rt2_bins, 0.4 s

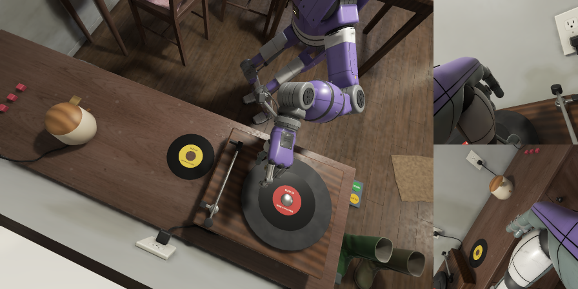R 473 -87 309, -7 96 -28, 93 -4 -37, 96, tips 15 -12 123, 21 106 124, 4 106 125, -13 107 122. L 529 587 179, 46 29 -84, -37 -80 -48, 39, tips 14 -10 117, 15 -83 117, 6 -44 74, -10 -40 66. Camera 698 635 728, -16 -29 -94, -92 38 4

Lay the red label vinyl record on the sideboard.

0 128 128 128 128 128 128 0 128 128 128 128 128 128 128 128 128 128 128 128 108 144 123 87 122 166 150 129 128 128 128 128 128 128 128 129 128 128 128
